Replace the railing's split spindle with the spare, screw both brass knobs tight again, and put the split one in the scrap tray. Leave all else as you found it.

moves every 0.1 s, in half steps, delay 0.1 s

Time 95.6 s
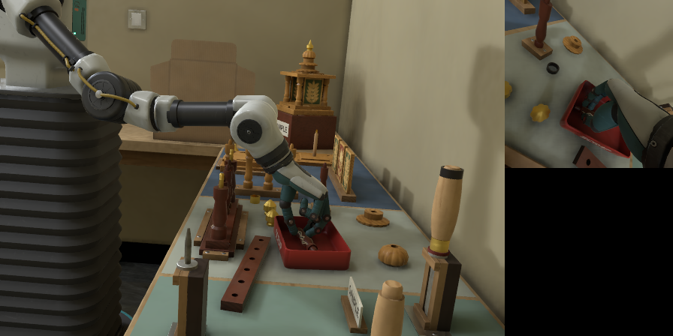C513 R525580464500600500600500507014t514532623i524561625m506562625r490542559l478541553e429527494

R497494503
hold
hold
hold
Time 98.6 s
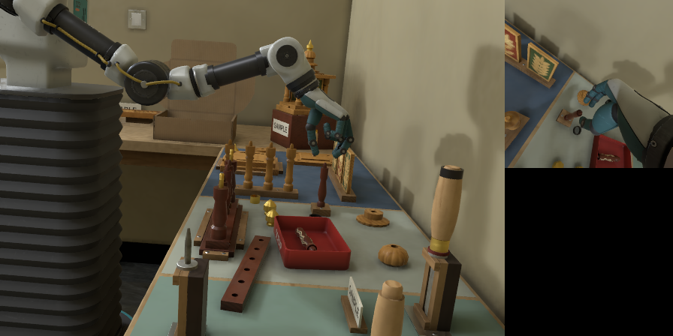C513 R541549507500600500600500496029t515525624i524569625m506568625r490540566l479539559e441519522

R498536501
R498540501
R498534501
R498522501
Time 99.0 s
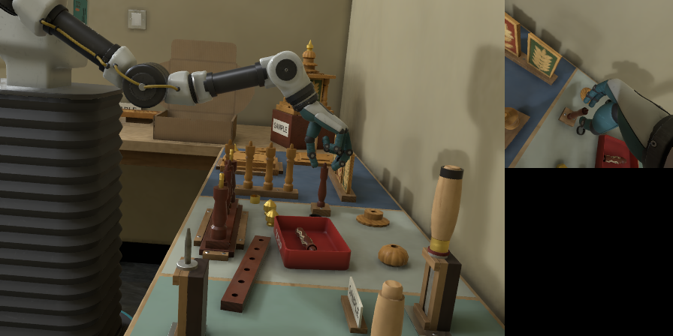C513 R541557507500600500600500496029t515525624i524569625m506568625r490540566l479539559e440521522

R498508501
hold
hold
Rt500505501i500496501m500494500
Rt500511501i500490501m500488500
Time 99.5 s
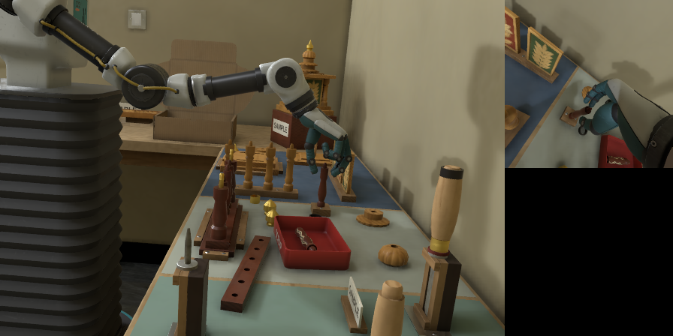C513 R541560507500600500600500496029t515525624i524569625m506568625r490540566l479539559e439521522

R497498503t500511500i500488500m500492500
Rt500507499i500493499m500494499
Rt500506498
Rt502516494i498493497m500493496r500500498l500500498
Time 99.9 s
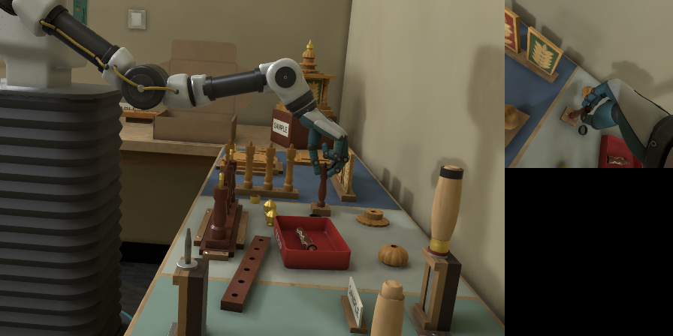C513 R541560507500600500600500496011t515533625i524560626m506559626r490540566l479539559e439521522

Rt503524491i498489496m499489495r500500497l501500497
Rt503525489i497487495m499488494r500500497
Rt502521492i498488496m499490496r500500497l501501497
Rt501516494i498489496m500494497r500500497
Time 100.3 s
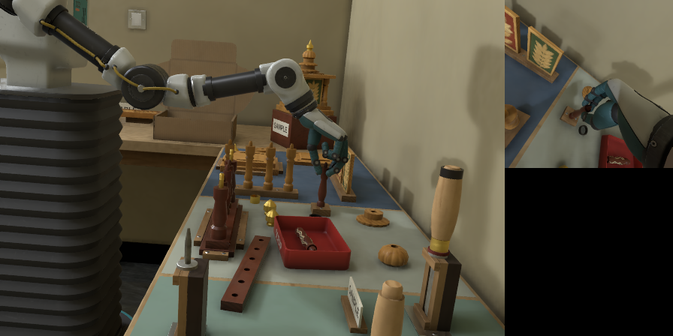C513 R541560507500600500600500496007t515536624i524560626m506556625r490540563l479539557e439521522

Rr500500497l500500498
Rr500500497l500500498
R498496501l500500498
Rr500501498l500501498
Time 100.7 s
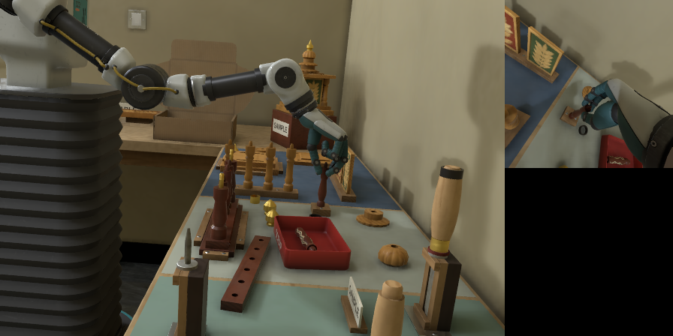C513 R541560507500600500600500496007t515536624i525560626m506556625r491540559l479540553e439521522

R498486501t501514495i498491497m500495498r499501498
R498470501t501512496i498492497m500496498l500501499
R496446501t501510497i498492498m500497499r500501499l500501499
R494428499t501509497
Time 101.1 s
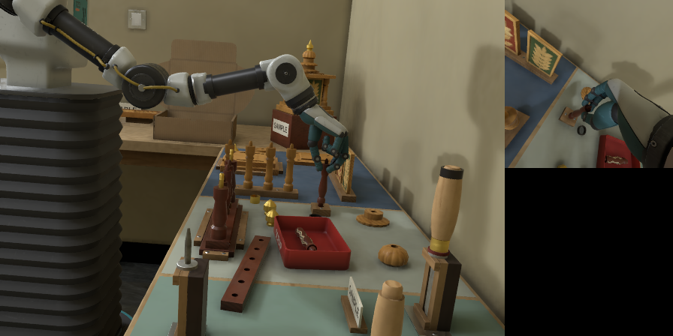C513 R541558507500600500600500496007t515536624i525560626m506556625r490541557l479541552e439521522

R476434486i498492498m500497499r500501499
R447458463t501508498m500498499r499501499
R421486443500500500500t501509497i498493497r499501499
R412498438t501510497i498492497m500497499r500502499
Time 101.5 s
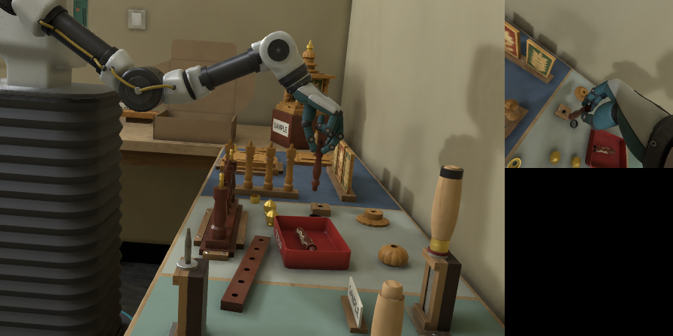C513 R534547502500600500600500496008t515535624i524560626m506557625r490542556l478541551e438523520

R412504438t502511496
R412508438
R413508436
R410508436t501511497
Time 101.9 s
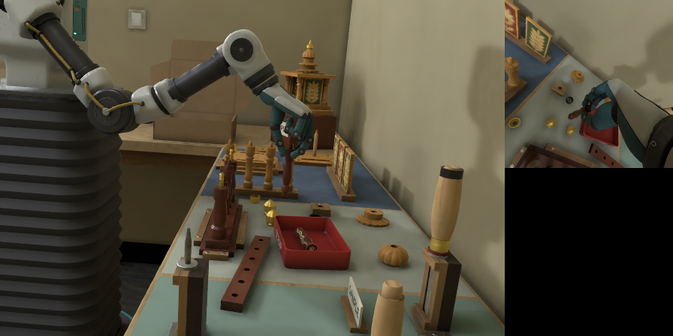C513 R517548489501600500600499496008t515535624i524560626m506556625r490543556l478542551e426535509

R410506436
R412506435
R417506438t501509498m500498499
R425504445t501507498i498493498m500499499
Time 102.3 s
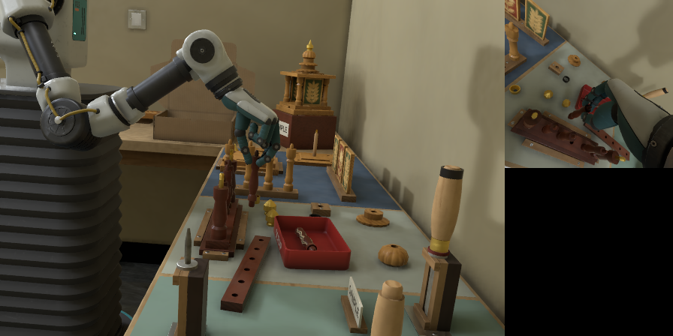C513 R499550476501600500600499496008t515535624i524560626m506556625r490543556l478542551e409541491

R442502459
R460500476
R477500488r500500501
R488498494
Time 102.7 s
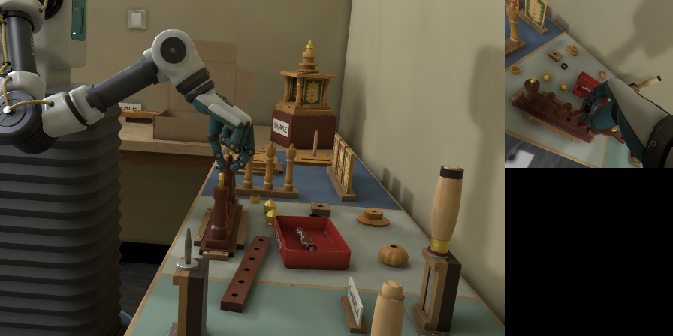C513 R488551468500600500600500496009t515535624i524560626m506557625r490543556l478542551e394538474

hold
R497496500
R498496501
hold
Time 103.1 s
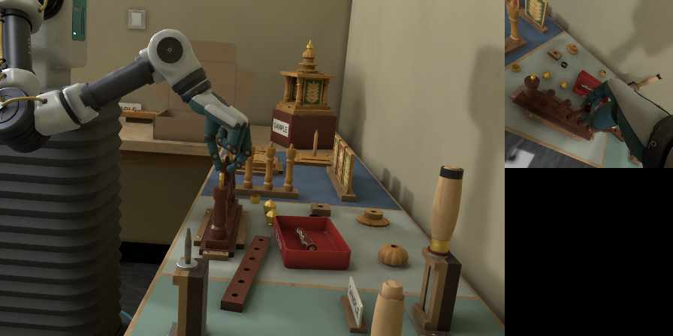C513 R488551467500600500600500496009t515535624i524560626m506557625r490543557l478541551e391537471

hold
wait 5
R501498504
R503500503
R503502503
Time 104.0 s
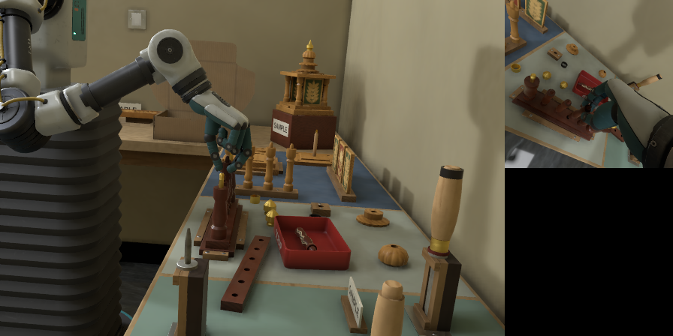C513 R488551467500600500600500496009t515535624i524560626m506557625r490543557l478541551e391537472

R500504503
R497508503
R497508503
R498508501
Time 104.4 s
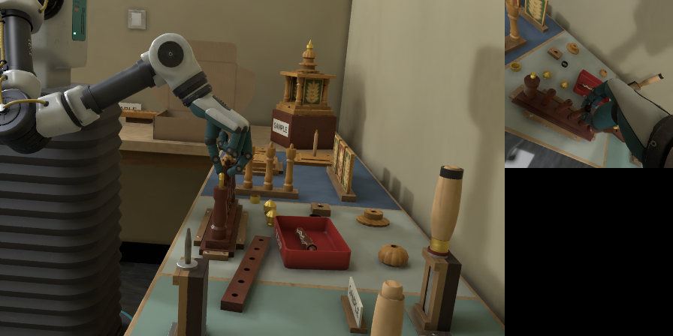C513 R488553467500600500600500496009t515535624i524560626m506557625r490543557l478541551e391538473

R500506503
R500508503
R498506501
R496508498
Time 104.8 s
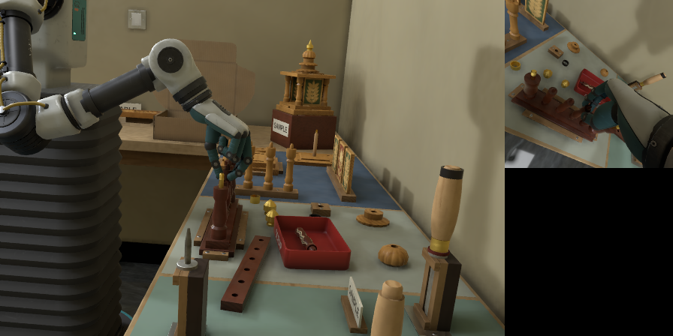C513 R488555467500600500600500496009t515535624i524560626m506557625r490543557l478541551e391539473

R495508497
R496508498
R497504500
hold
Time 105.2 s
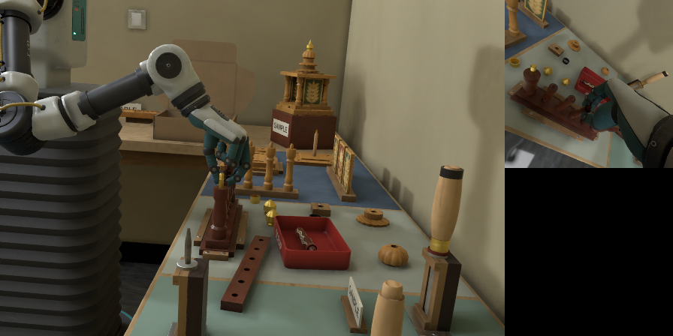C513 R488558466500600500600500496009t515535624i524560626m506557625r490543557l478541551e389539473

hold
R498498501t501506498i499495498m501500500
R498498501500502500500t500502499i500498499m501500500
Rt500499500i500501500m500501500
R498494501t500497500i500503500m499503500
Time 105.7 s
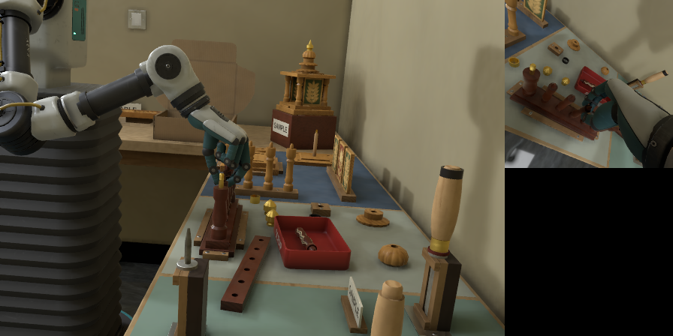C513 R487558466500600500600500495010t515534624i524561626m506557625r490543557l478541551e389539473

R498480501t500495500i499505500m499506500
R500460503t500483500i500516500m500518501r500498504l500500503
R500442503t500485500i500513500r500499504l500499503
R500434497t500490500r500498506l501498506
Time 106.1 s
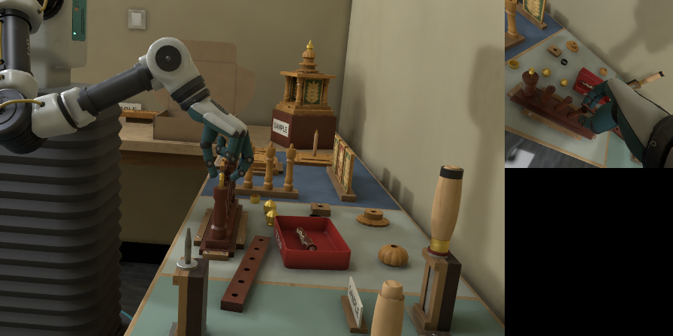C513 R487553466500600500600500495033t515523625i524572626m506570625r490542559l478541553e390538472

R509444467500504500500r500500504
R523454433500508500500r500500502l500500503
R531468408500510500500r500500502l500500502
R534476398500512500500
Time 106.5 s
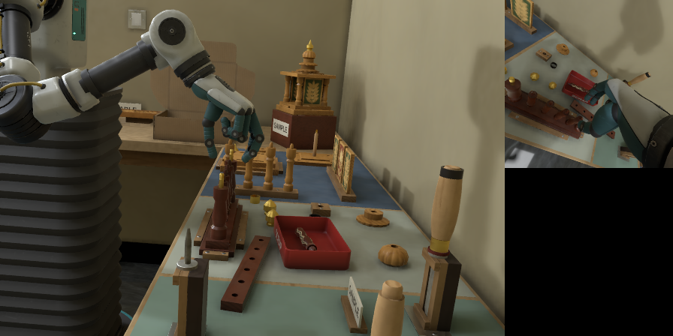C513 R489544460500600500600500492044t515517624i524577626m506576626r490542563l479540558e394531466

R533486397500512500500i500499500
R532496400499512498500r500499501l500500501
R529522408499510498500
R526554423499508498500r500499501
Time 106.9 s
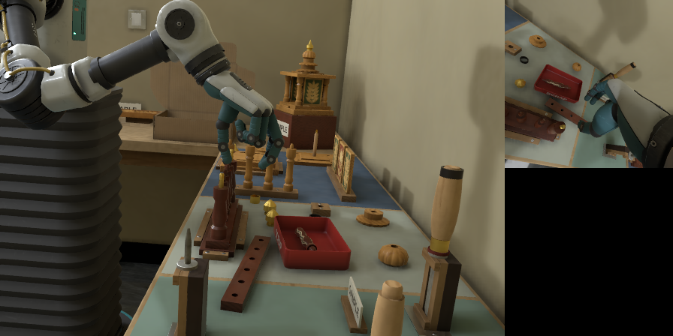C513 R497542436500600501599500483044t515517624i524576626m506576626r490541565l479539559e402524462

R515586452497506500500
R507602479497504500500
R500598497
R498588504
